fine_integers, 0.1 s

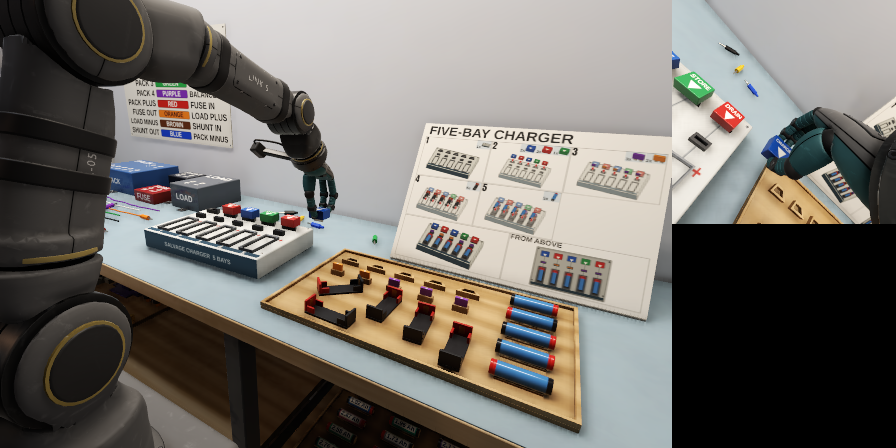R 545 46 919, 0 -1 -100, 100 1 0, 21, tips 12 23 104, 18 56 105, 3 57 105. Base. Camera -40 -338 1130, 82 48 -32, 51 -86 3
54464,4595,91896,22114,22264,-60,2079,1236,2291,10403,1781,5601,10497,335,5660,10472,0,0,0

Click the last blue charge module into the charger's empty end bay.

54319,12442,92662,21944,22468,-8,631,1440,4125,9817,1694,4470,10076,357,5031,10262,9,11,5
